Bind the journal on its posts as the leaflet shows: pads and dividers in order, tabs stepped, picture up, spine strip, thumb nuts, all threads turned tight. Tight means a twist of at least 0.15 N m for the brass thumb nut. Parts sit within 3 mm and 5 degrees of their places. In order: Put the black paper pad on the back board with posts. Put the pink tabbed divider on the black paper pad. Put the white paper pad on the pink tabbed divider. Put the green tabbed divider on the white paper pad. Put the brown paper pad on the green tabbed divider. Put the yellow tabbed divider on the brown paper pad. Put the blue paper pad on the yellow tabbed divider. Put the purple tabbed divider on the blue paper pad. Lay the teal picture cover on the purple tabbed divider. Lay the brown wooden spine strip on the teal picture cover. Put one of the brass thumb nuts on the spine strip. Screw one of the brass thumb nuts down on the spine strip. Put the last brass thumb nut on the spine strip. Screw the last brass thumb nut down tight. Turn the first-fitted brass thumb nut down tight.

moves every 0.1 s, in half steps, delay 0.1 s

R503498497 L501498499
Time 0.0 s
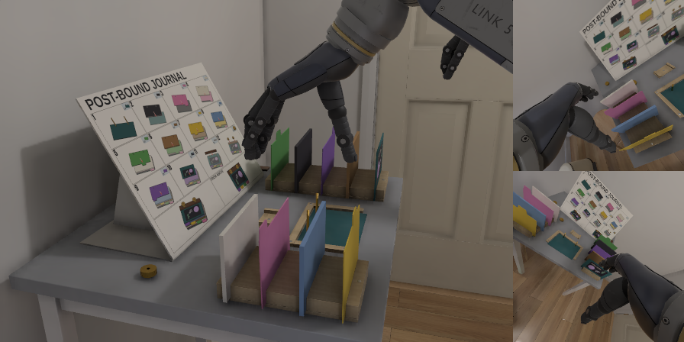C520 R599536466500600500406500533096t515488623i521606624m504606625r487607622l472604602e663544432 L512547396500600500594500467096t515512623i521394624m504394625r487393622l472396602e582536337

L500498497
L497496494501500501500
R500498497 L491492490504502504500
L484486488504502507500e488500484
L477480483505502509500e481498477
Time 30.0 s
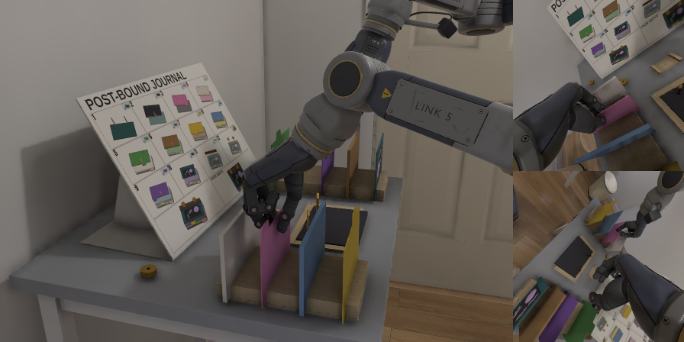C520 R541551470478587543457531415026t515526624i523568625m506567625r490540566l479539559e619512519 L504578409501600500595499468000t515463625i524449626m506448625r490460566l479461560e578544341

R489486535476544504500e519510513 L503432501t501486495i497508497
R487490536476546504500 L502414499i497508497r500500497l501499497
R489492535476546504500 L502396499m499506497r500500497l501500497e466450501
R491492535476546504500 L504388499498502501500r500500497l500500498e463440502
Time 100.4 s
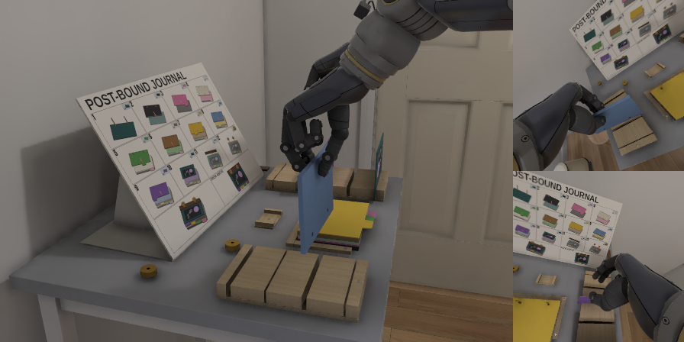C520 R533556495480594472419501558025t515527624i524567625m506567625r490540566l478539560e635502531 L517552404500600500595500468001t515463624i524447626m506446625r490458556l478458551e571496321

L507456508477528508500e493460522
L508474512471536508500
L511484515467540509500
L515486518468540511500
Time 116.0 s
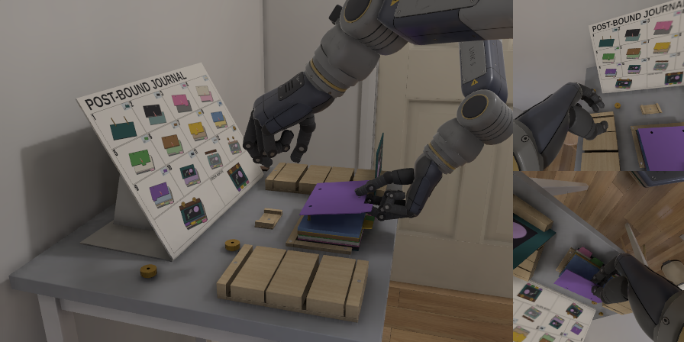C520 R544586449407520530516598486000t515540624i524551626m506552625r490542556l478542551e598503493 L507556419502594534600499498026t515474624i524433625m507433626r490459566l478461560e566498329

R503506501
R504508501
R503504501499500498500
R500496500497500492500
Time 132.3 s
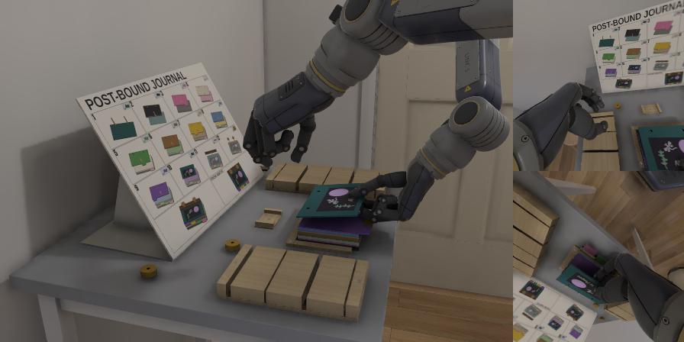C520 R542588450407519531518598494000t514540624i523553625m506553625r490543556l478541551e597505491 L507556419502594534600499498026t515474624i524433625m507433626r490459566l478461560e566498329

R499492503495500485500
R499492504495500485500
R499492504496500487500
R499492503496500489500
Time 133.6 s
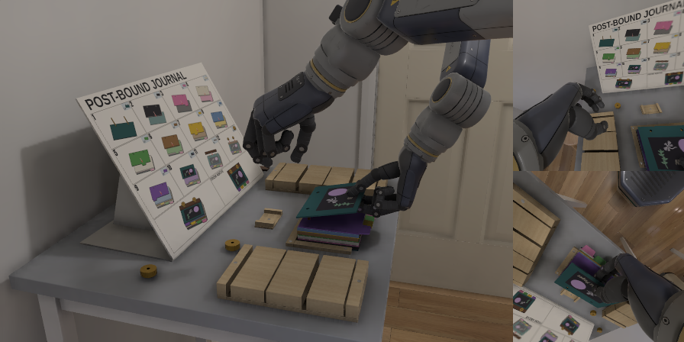C520 R541586450412538528536592488000t515540624i523553626m506553625r490543556l478541551e599500495 L507556419502594534600499498026t515474624i524433625m507433626r490459566l478461560e566498329

R500498500
R502500499
R503500497
R504500499
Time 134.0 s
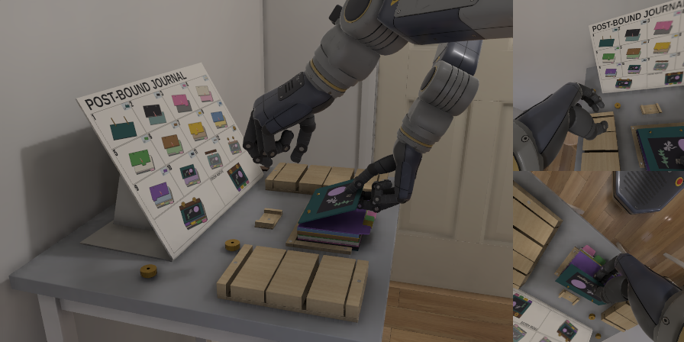C520 R541585450414544527542590487000t514541624i523553626m506553625r490543556l478541551e599498496 L507556419502594534600499498026t515474624i524433625m507433626r490459566l478461560e566498329

R504500501
hold
R505500503
hold
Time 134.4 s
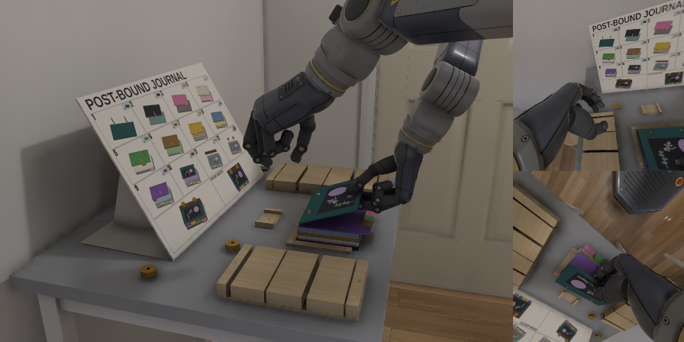C520 R541585450414544527542590487000t514541624i523553626m506554626r490543556l478541551e599498495 L507556419502594534600499498026t515474624i524433625m507433626r490459566l478461560e566498329

R503500503
R503500501
R502502499
hold
Rt502513495m499493497
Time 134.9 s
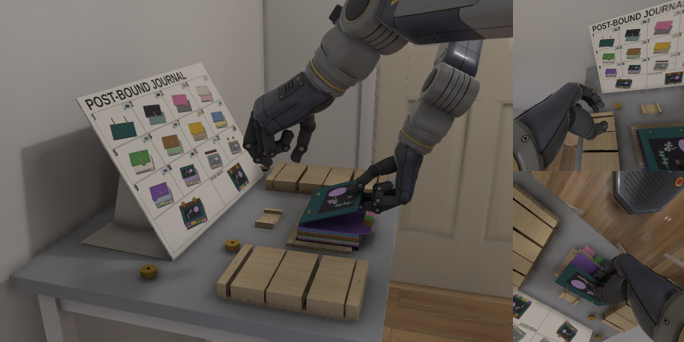C520 R541586450414544527542590487000t514541624i523553626m506554626r490543556l478541551e599499495 L507556419502594534600499498026t515474624i524433625m507433626r490459566l478461560e566498329

hold
hold
R504500499499504498500t501506498i499496499m500497499
R505502496498506494500t500500501i500499500m501500500
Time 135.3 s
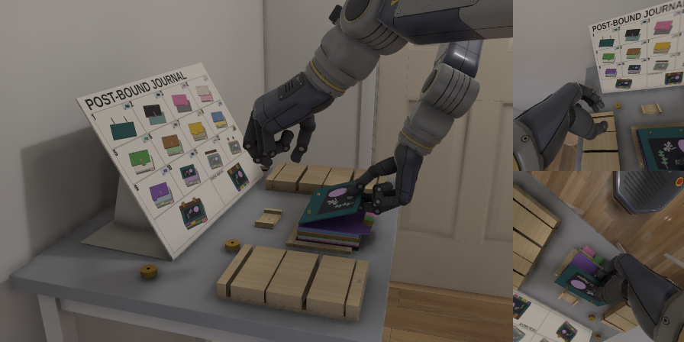C520 R541586450414544527542590487000t515541624i523553626m506553626r490543556l478541551e599499495 L507556419502594534600499498026t515474624i524433625m507433626r490459566l478461560e566498329

R505506496495504485500t500499500i500501500m500502500e496500495
R506506498490502478500t500498500i500503500m500503500
R511504496491500480500t500497499i500504499m500504499
R523504494495500485500t500494499i500507499m500506499r500499502l500499501
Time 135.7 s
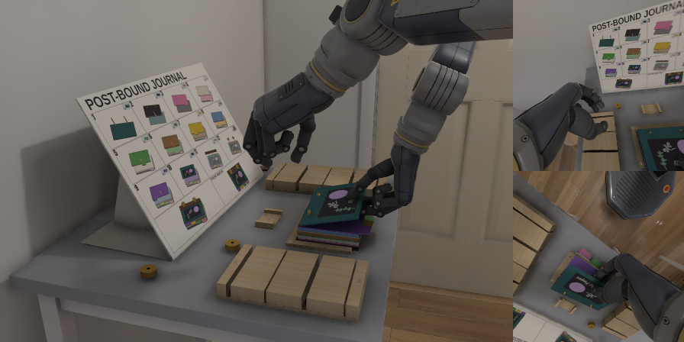C520 R542587449420554528551584483002t514538625i523555626m506556626r490543556l478541551e599499495 L507556419502594534600499498026t515474624i524433625m507433626r490459566l478461560e566498329

R529500492497500492500t500495500i500506500r500497503l501497503
R528494490499500496500r500498506l501498505
R527488491i500501500r500499504
R525486494t501499500l500500502
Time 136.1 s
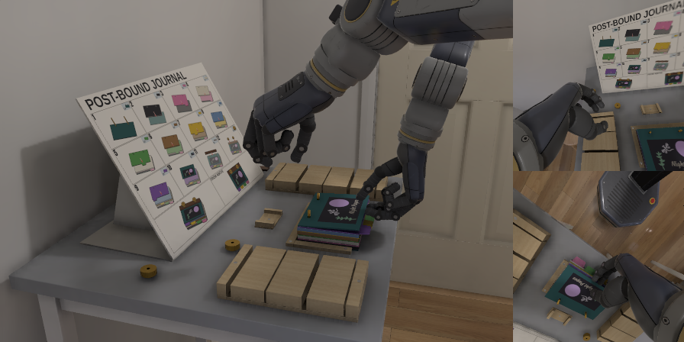C520 R547588448425560526557580481014t514533624i523562625m506562625r490540560l479539554e599500496 L507556419502594534600499498026t515474624i524433625m507433626r490459566l478461560e566498329

R516490497r500500502l500500502
R506496500
Rr500500502l501500502
Rr500500502
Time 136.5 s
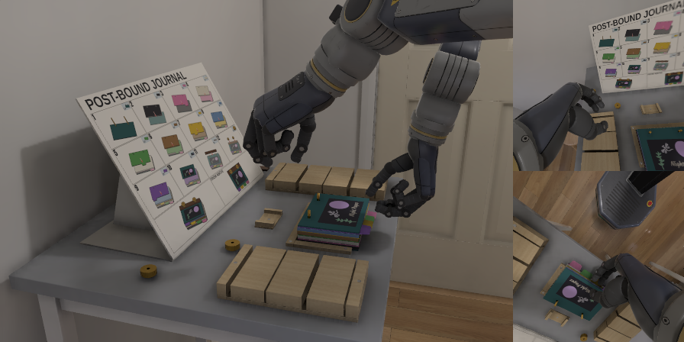C520 R550586446425561526557580480015t515532624i523562625m506562625r490540563l479539558e600498497 L507556419502594534600499498026t515474624i524433625m507433626r490459566l478461560e566498329

R503494503r500500502l500500502 L506498500
R506476511499502498500r500500502e505480509 L527498493
R509458527497508497500 L552498485
R520458561490524489500 L578498474e524496460
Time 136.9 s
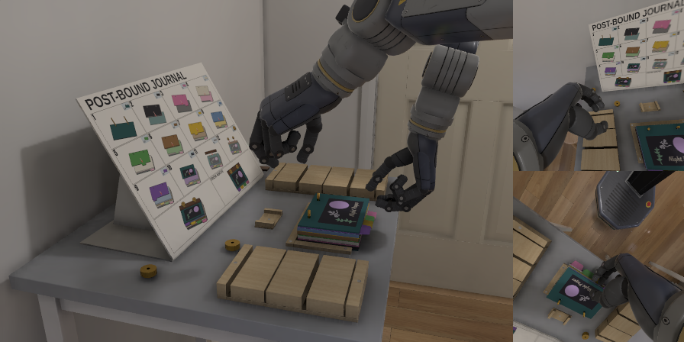C520 R551583448426561527558579479015t515532624i523562625m506562625r490540566l479539560e600496497 L511556418502594534600499498026t515474624i524433625m507433626r490459566l478461560e567498328

R529468592485540480500 L597498469e531492454
R530478602480550477500e557498576 L607498468e535494448
R527486599473556477500e560506571 L607498468e538498449
R525490593470558479500e564514565 L592498471e530500464
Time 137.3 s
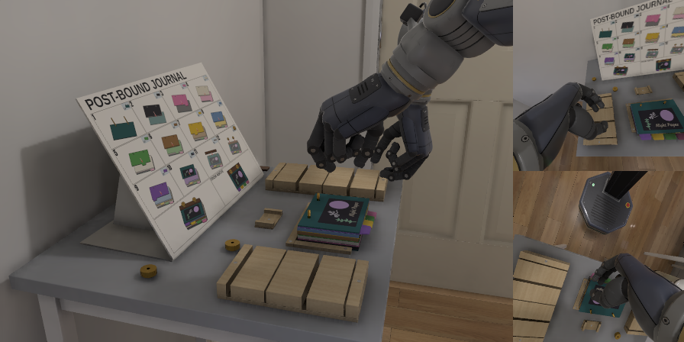C520 R557577468446575538557566451015t515532624i523562625m506562625r490540566l478539560e610493512 L532555411501594534600499498026t515474624i524433625m507433626r490459566l478461560e574497317

R526494588468558481500e569524561 L573502478e524502471
R523492587466558486500e574526557 L552500485e517502482
R523492587465558491500e579528552 L539500489e512500485
R524492591465558495500e587530546 L521500495e506496492
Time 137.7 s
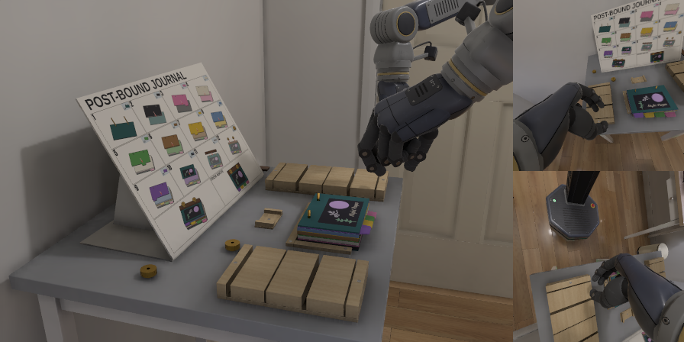C520 R563576487474590534534542416015t515532624i523562625m506562625r490540566l478539560e626497526 L546556406501594534600499498026t515474624i524433625m507433626r490459566l478461560e580497311

R527494592464558500500e596534541
R531494599463556504500e602540533
R534492600467554507500e599538524
R530494589473544509500e580530513 L502498499
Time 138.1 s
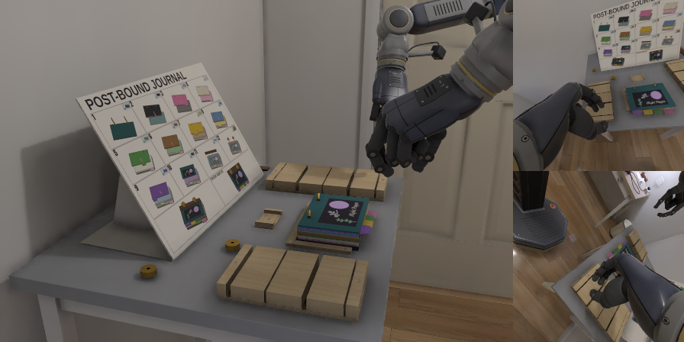C520 R570574508485598516492515401015t515532624i523562625m506562625r490540566l478539560e648504535 L547556406502594534600499498026t515474624i524433625m507433626r490459566l478461560e580497310

R524494572481532506500
R518494553489522504500
R515498537495514504500
R508498518497506503500
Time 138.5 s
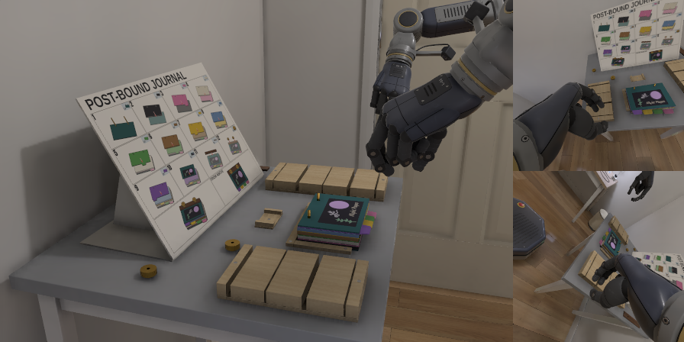C520 R575573524482598506469501405015t515532624i523562625m506562625r490540566l478539560e664511537 L547556406502594534600499498026t515474624i524433625m507433626r490459566l478461560e580496310

hold
hold
R501500497502500499500
hold
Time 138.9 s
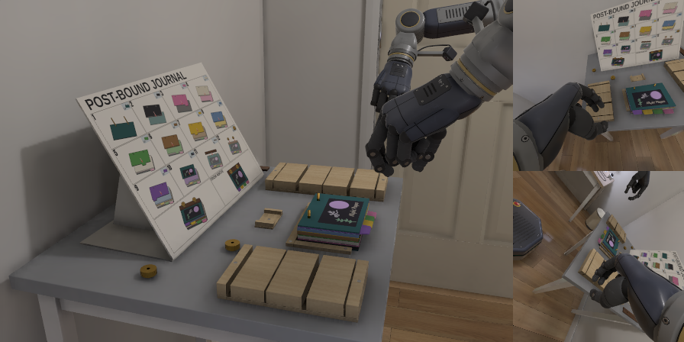C520 R575573524482598506468500405015t515532624i523562625m506562625r490540566l478539560e664511537 L547556406502594534600499498026t515474624i524433625m507433626r490459566l478461560e580496310

R502498499 L501500497
L501500496
hold
hold
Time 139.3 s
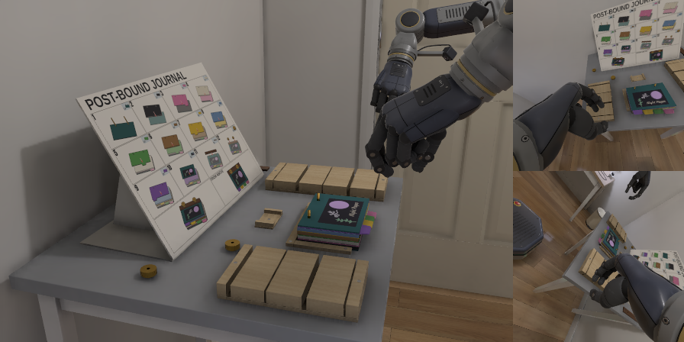C520 R575573524482598506468500405015t515532624i523562625m506562625r490540566l478539560e664511537 L547556406502594534600499498026t515474624i524433625m507433626r490459566l478461560e581496310

hold
B502500500
B509500500
B518500500
R496502499 B527500501
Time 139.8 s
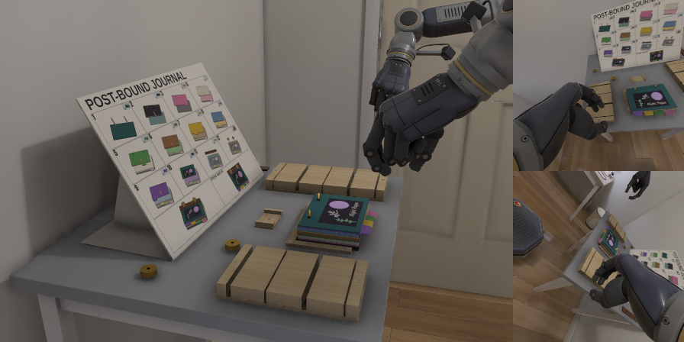C520 R574573525482598506468500405015t515532624i523562625m506562625r490540566l478539560e663511538 L546555406501594534600499498026t515474624i524433625m507433626r490459566l478461560e579497310

B536500501
B543499501
B548499501
B552500502
